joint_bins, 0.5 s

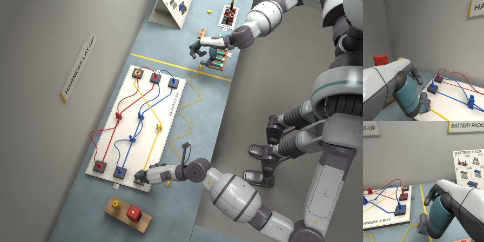R joints 37 50 -55 129 3 -64 107, 580 -99 109, 31 50 -81, 91 -40 10, 14, tips 24 34 133, 26 82 135, 9 54 93. L joints 3 60 -6 114 6 -48 98, 648 500 126, 56 -20 -81, -65 -71 -27, 13, tips 25 -34 134, 26 -82 135, 9 -54 93. Torso joints 545. Base. Camera 453 852 1495, 8 -41 -91, -96 -27 4

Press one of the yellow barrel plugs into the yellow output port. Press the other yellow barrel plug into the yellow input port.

155 123 109 126 147 95 78 29 128 128 128 128 128 128 128 128 128 130 172 102 134 159 137 89 29 128 128 128 128 128 128 128 128 128 128 128 128 128
